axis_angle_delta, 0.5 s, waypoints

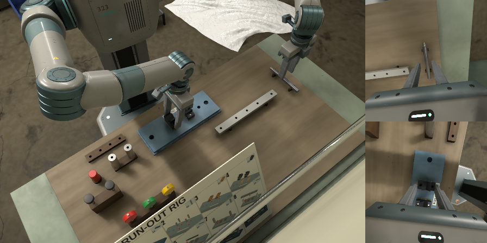R 449 19 67, 3 -18 -98, -99 -15 0, 56. L 474 496 79, 0 0 -100, -15 99 0, 38. Base. Camera 959 -162 977, -46 20 -87, 45 89 -4

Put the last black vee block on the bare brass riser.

right position: 0.0 0.0 -1.1; gripper: 4.6
left position: 0.0 0.0 0.0
base: 0.0 0.0 0.0
